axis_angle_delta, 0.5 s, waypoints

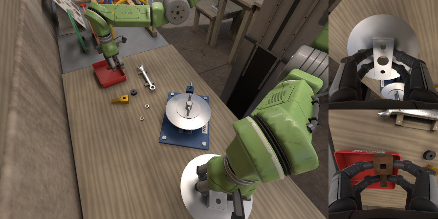R 524 -382 871, -4 0 -100, -9 100 0, 30, tips 19 -23 130, 18 23 130, -18 14 130, -18 -13 130. L 474 316 976, 0 0 -100, 78 -62 0, 35, tips 19 25 146, 18 -26 146, -18 -26 146, -18 25 146. Base. Camera 631 332 1416, -29 -52 -80, -88 48 0

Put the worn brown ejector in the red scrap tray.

right position: 2.3 -3.2 -5.3; rotation: -0.14 -0.08 -0.99 4.1; gripper: 1.5; thumb: 0.0 1.3 -0.7; index: 0.0 -2.0 -1.1; middle: 0.0 -1.9 -1.2; ring: 0.0 1.9 -1.1
left position: 0.0 -0.1 0.2; rotation: 0.44 -0.23 -0.87 0.6; gripper: 2.0; thumb: 0.0 -3.6 -1.8; index: 0.1 5.3 -3.6; middle: 0.1 5.3 -3.6; ring: 0.1 -5.1 -3.3
base: -0.1 0.0 0.0
